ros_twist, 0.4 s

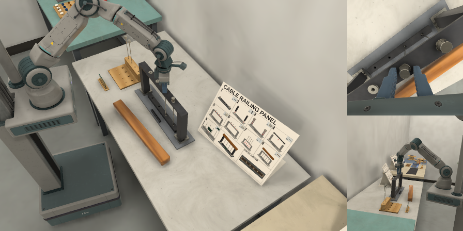R 608 -139 242, 0 0 -100, -30 -95 0, 28. Base. Camera 350 -1079 1220, 19 60 -77, 95 -31 0

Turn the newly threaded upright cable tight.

twist: {linear: {x: 0.001, y: -0.001, z: 0.000}, angular: {x: 0.00, y: 0.00, z: 2.15}}
gripper: {position: 0.028}
cmd_vel: {linear: {x: 0.000, y: 0.000}, angular: {z: 0.000}}
